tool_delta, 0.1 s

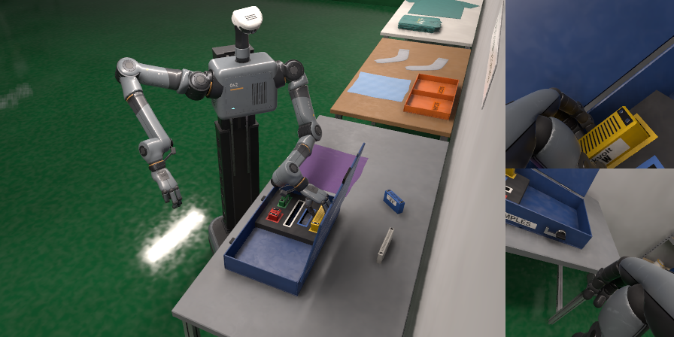R -338 1087 1298, 1 100 0, 55 -1 -84, 44, tips 17 16 123, 26 77 125, 6 77 124, -13 40 67. L 248 1175 1292, 23 97 -10, -87 25 43, 34, tips 16 -20 123, 26 -70 124, 6 -69 125, -14 -42 56. Base. Camera 1237, -1 59 81, 100 2 0

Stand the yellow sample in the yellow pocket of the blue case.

R500500500500500500501t500500500i500500501m500500500r500500500 L500500491500500500508t500504500i501494500m500492500r500501504
